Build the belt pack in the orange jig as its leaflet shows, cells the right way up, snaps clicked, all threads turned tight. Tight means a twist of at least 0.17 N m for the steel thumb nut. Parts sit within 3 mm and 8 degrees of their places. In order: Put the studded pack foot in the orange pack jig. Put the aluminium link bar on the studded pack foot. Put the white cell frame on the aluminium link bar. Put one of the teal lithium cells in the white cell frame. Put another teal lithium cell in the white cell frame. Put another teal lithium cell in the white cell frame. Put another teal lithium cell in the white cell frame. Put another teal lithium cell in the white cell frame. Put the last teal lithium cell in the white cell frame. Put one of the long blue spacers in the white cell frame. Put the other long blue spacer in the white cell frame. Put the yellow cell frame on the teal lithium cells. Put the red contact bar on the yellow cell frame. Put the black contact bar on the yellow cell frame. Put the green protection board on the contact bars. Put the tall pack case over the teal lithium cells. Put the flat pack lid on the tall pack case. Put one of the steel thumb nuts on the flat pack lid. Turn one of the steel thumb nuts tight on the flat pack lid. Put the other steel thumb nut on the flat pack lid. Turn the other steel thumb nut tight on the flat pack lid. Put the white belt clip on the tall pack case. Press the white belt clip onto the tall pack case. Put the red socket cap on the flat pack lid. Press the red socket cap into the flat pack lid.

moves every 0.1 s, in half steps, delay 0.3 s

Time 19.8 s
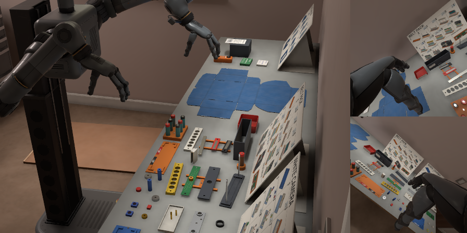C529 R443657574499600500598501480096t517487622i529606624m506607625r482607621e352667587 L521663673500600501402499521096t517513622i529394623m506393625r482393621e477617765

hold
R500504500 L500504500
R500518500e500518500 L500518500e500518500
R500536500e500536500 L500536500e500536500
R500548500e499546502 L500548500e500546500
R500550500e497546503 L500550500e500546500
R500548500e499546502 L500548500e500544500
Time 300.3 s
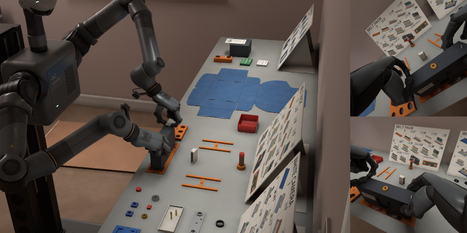C529 R478722593513586549597500474034t517520624i526571624m506571624r486543556e374698524 L488719629500600500406500534009t516472607i525437609m506455564r486457557e453615704

Lt500503500i500498500
L500500500t500504501i500497500
Lt501506501i501494500m500501504r500501504
Lt501503500m500500506r500502506
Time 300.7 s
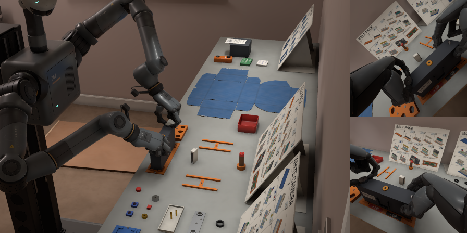C529 R478722593513586549597500474034t517521624i526571624m506571624r486543556e374698524 L488719629500600500410500544012t516473607i526436609m506455564r486457557e452616708

Lm500500506r500502507
Lm500500506r500501505
Lt500499500m500501505r500500504
L500498500m500501504
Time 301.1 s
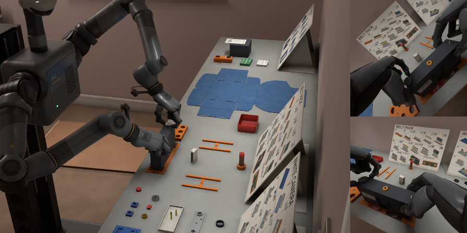C529 R478722593513586549597500474034t517521624i526571624m506571624r486543556e374698524 L488719629500600500410500544019t517479608i526431609m506456567r487459560e452616708

L500498500500476500500e499490479
L499500502499436502500r500500501
L498500499500406500500
L498500499502394501500e511500408
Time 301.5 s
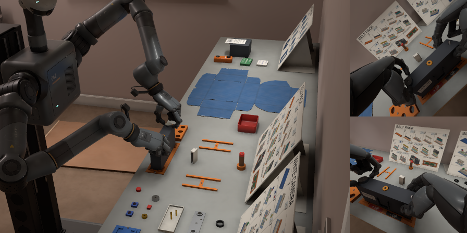C529 R478722593513586549597500474034t517521624i526571624m506571624r486543556e374698524 L488718629499600500409500542018t517478608i526429609m506456574r487459566e452615709

L496500499502390501500
L496500499502390501500
L496502499502392501500
L497502497502392501500
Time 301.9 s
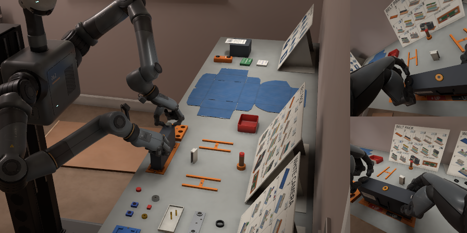C529 R478722593513586549597500474034t517520624i526571624m506571624r486543556e374698524 L488718629499600499403499475018t517478608i526429609m506457575r487460567e454614695

L497502497502392501500e512542448
L498500496500392500500
L498500496500392500500
L500502497500392503500
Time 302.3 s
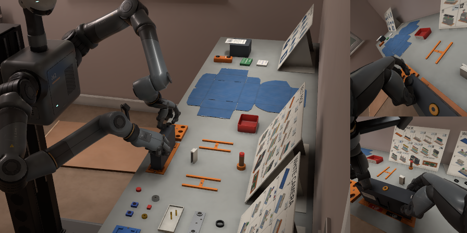C529 R478722593513586549597500474034t517521624i526571624m506571624r486543556e374697524 L487718629499600499451499413018t517478608i526429609m506457575r487460567e457621680

L501502498500392503500
L503502497499392502500
L503500497500394500500e515532523
L504500498500394500500
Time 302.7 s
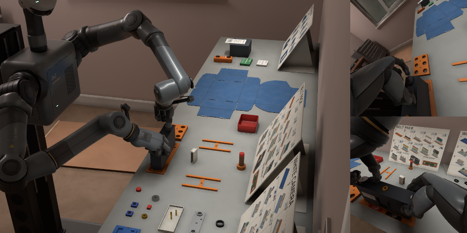C529 R478722593513586549597500474034t517520624i526571624m506571624r486543556e374698524 L486718628499600500530500405018t517478608i526429609m506457575r487460567e460631674

L504500498499392502500
L504502498499392502500
L504500498499392502500e505496576
L503500500500392500500
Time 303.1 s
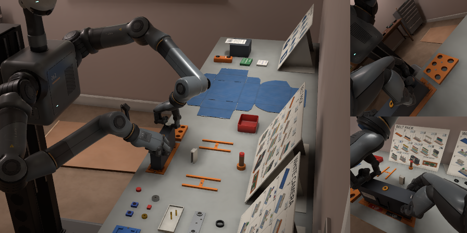C529 R478722593513586549597500474034t517521624i526571624m506571624r486543556e374697524 L487718627500600500589500455018t517478608i526429609m506457575r487460567e464639678

L504500501500392500500
L504500501498392499500
L504498501498392499500e475468593
L503498503498392499500
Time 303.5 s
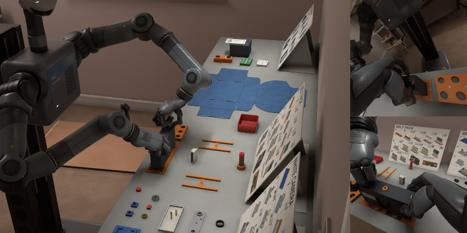C529 R478722593513586549597500474034t517521624i526571624m506571624r486543556e374698524 L487719627499600501595501533018t517478608i526429609m506457575r487460567e465640693

L500498503497416500500
L499500502496458499500
hold
L501500498
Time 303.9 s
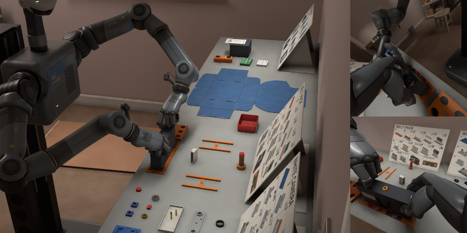C529 R478722593513586549597500474034t517520624i526571624m506571624r486543556e374697524 L488719627499600501551500586018t517478608i526430609m506457575r487460567e461634712

hold
hold
Lt500497500i499503500
Lt500495500i499506500
hold
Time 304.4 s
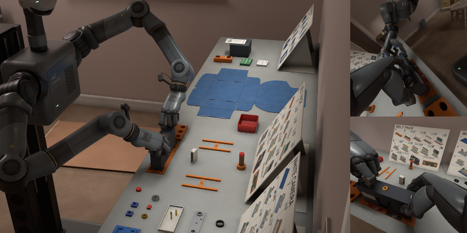C529 R478722593513586549597500474034t517521624i526571624m506571624r486543556e374697524 L488718627499600499534501594018t517478608i526430609m506457575r487460567e459632716

Li499506500
Lt500503500i499506500
Lt500503499i500501499
L500502500t501499499i500502498r500500499
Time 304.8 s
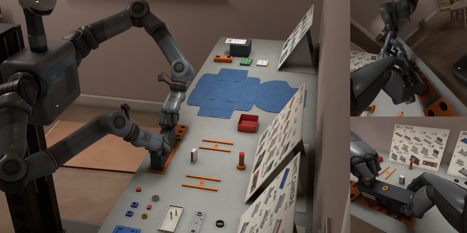C529 R478722593513586549597500474034t517520624i526571624m506571624r486543556e374697524 L488718627499600499534501594012t517474608i526435609m506457575r487460567e459632716

Lt501495499i500504497m500500497r500500497
Lt501494498i500506497
Rt502532491i499483496 Lt500498500i500503499m500500497r500500497
Lm500500497r500500497
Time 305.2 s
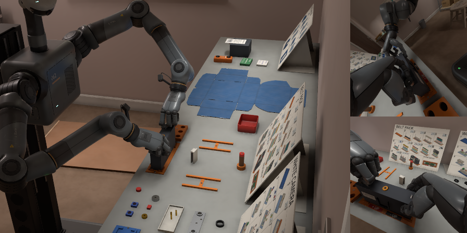C529 R478722593513586549597500474034t517521624i526571624m506571624r486543556e374698524 L488718627499600499534501594012t517475607i525437609m506457575r487459566e459632716

Lm500500497r500500497
Lm500500497r500500497
Lm500500497r500500497
Lt501499499m500500497r500499498
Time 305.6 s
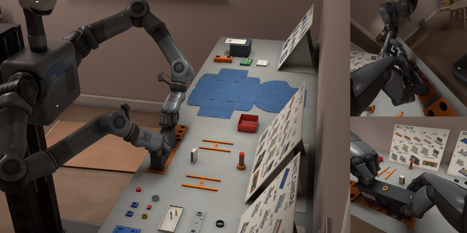C529 R478722593513586549597500474034t517520624i526571625m506571624r486543556e374697524 L488718627499600499534501594010t517473608i525437609m506456570r487459562e459632716

Lr500499498
L500500500500506500500i500504498m500499498
L498500499501542498500t500499499m500499498r500499499
L498502496501580498500t500497499i499506498r500499499
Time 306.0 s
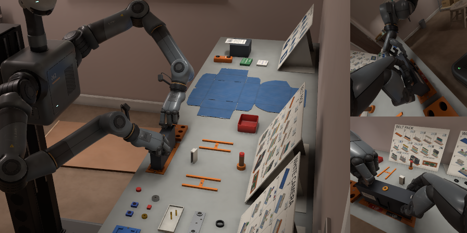C529 R478722593513586549597500474034t517520624i526571625m506571624r486543556e374697524 L488718628499600499534501594010t517473608i525437609m506456567r487459559e459632716

L498502496502598501500t500496499r500499499e528526422
L497502497502602501500t500496499i500506498m500500499
L497502497500602500500t500495498i499507497
L496502499501602498500t500494498
